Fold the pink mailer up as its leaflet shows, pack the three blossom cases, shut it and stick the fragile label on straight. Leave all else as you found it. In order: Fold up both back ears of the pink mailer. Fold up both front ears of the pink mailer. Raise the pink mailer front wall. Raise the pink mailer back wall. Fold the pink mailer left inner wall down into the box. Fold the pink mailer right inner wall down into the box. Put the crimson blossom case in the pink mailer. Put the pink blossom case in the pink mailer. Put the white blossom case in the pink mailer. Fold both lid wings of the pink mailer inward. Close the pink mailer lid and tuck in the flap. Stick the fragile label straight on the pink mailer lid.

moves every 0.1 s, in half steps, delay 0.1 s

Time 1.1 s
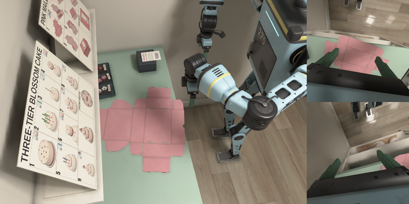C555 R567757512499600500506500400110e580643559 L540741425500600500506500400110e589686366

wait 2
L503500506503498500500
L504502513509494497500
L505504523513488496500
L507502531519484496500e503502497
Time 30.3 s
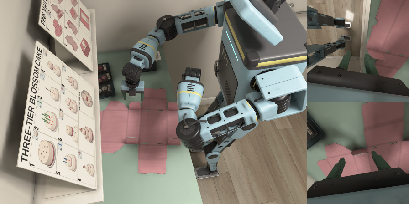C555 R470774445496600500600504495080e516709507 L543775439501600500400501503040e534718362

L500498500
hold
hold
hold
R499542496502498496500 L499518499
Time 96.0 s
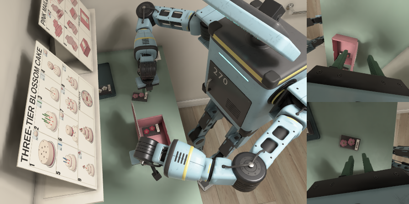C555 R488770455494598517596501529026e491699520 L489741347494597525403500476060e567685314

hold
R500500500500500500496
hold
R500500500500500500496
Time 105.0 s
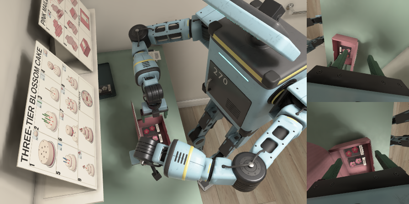C555 R497770414500600500598500521099e482705488 L489741347494597525403500476060e567685314

R481502603
R482502604
R478500602
R471502601
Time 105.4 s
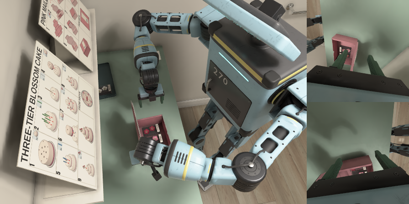C555 R493770436500600500598500521099e487701511 L489741347494597525403500476060e567685314

R458504593
R446506586500498500500
R431508575
R420510569
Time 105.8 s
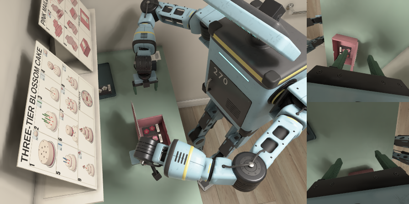C555 R485771457500600500598500522099e497697530 L489741347494597525403500476060e567685314

R416510562
R414512561
R414512561e503490506
R420510558
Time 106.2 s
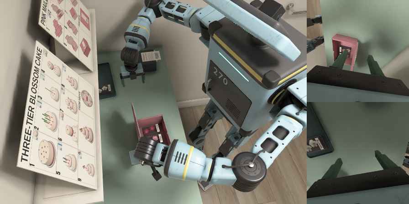C555 R465773473501600500598499522099e501695536 L489741347494597525403500476060e567685314

R451504535
R484502512
R500500500
hold
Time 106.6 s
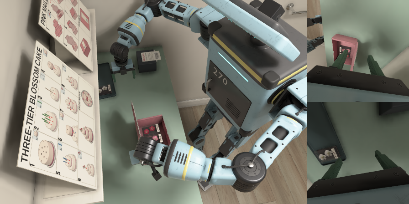C555 R456774480501600500598499522099e501695536 L489741347494597525403500476060e567685314

hold
hold
R469518493501500501511
R438538486
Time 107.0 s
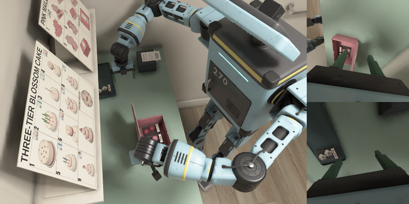C555 R454776479500600500598500522101e500695534 L489740347494597525403500476060e567685314

R426546485
R424542486
R421530486500500503500
R421522486
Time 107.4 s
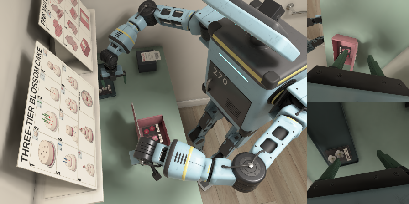C555 R437784476501600501598499522110e492701521 L489741347494597525403500476060e567685314

R421516486
R425520487
R455528493
R486534499e495514472
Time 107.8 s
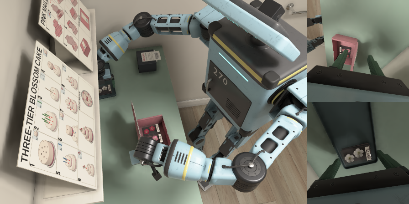C555 R424788473501600500598499522110e487706509 L489741347494597525403500476060e567685314

R499522501
hold
hold
R500502500
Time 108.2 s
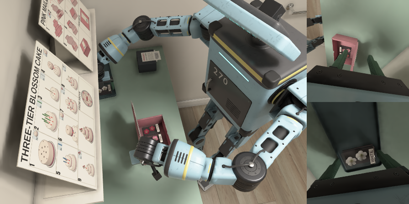C555 R423792474500600500598500522110e486708505 L489741347494597525403500476060e567685314

R500500500500500500496
hold
R500500500500500500496
R500500500500500500496
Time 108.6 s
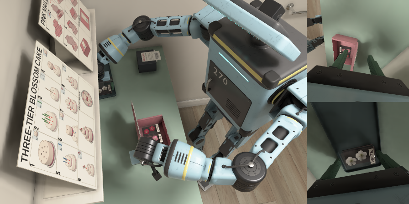C555 R423792474500600500598500522104e486708505 L489741347494597525403500476060e567685314

R500500500500500500496
R500500500500500500496
R500500500500500500496
R500500500500500500496
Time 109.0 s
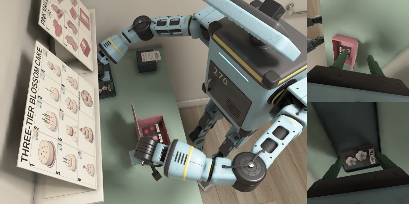C555 R423792474500600500598500522096e486708505 L489741347494597525403500476060e567685314

R500500500500500500496
R500500500500500500496
R500500500500500500496
R500500500500500500496
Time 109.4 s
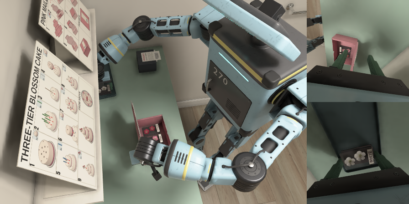C555 R423792474500600500598500522089e486708505 L489741347494597525403500476060e567685314

hold
R500500500500500500496
R504496502
R525476504
R552456509
R579458511
R596470509
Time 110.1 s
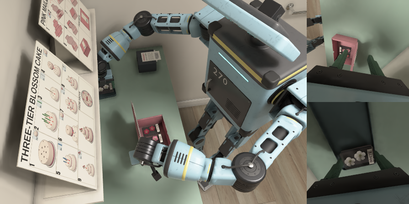C555 R429787474499600501598501522089e488704513 L489741347494597525403500476060e567685314

R599464501
R598452491
R600448484
R601452477500502497500
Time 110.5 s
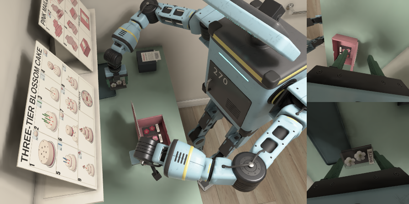C555 R449779475499600500598501522089e496698529 L489741347494597525403500476060e567685314

R602462466
R599474454e504488507
R595486444
R590494435
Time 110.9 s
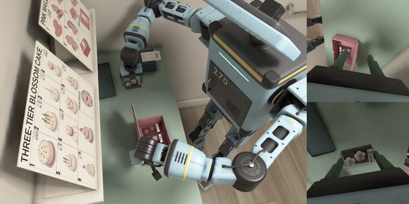C555 R473770466499600500598501521089e499695534 L489741347494597525403500476060e567685314

R582500424500500497500
R570500413
R553502404
R539502395e451520401
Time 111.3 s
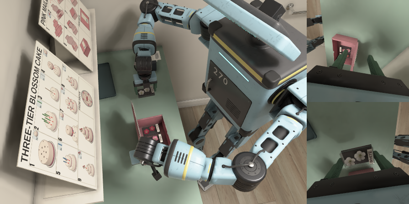C555 R488770451499600500598501521089e494698525 L489741347494597525403500476060e567685314

R528500392e456514391
R522500392
R521500390
R521500390
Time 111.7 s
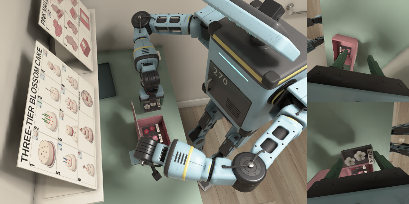C555 R495770428499600500598501521089e484702503 L489741347494597525403500476060e567685314

R520500389
R518500390
R518500390e507504390
R515500390
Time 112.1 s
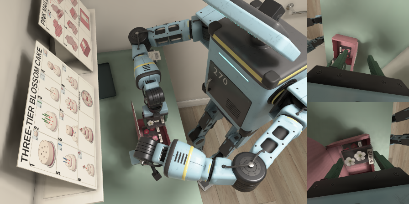C555 R499771404500600500598500521089e482706478 L489741347494597525403500476060e567685314

R507502390
R499504400
R498502436
R498500480
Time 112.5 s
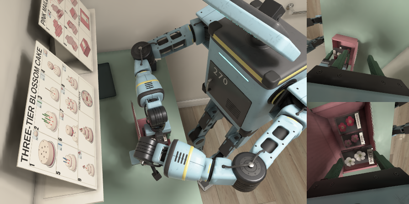C555 R501771379500600500598500521089e488707453 L489741347494597525403500476060e567685314

R497500500
hold
R499506501
R497536497
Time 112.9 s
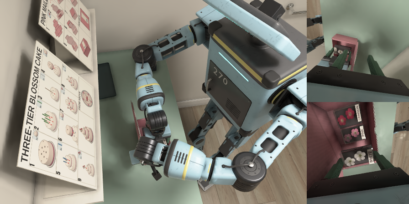C555 R500771378500600500598500521089e488707453 L489741347494597525403500476060e567685314

R495568494500498500500
R496582496e516536488
R497580500e514532492
R498562504
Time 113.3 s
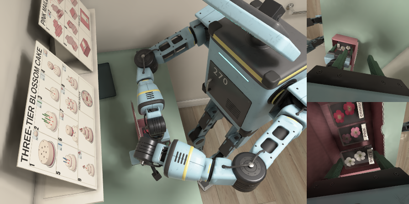C555 R499785377500600500598500522089e491714451 L489741347494597525403500476060e567685314

R498542510
R498518507
hold
hold
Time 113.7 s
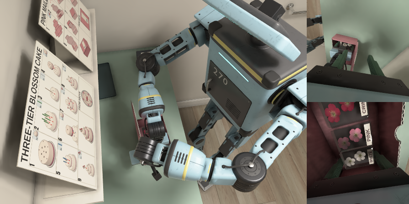C555 R499793378500600500598500522090e492717452 L489741347494597525403500476060e567685314

hold
R500502500501500499510
hold
hold
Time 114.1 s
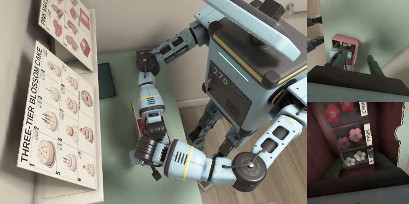C555 R499793378500600500598500522099e492717451 L489741347494597525403500476060e567685314

hold
R500476500
R500438500
R497410503
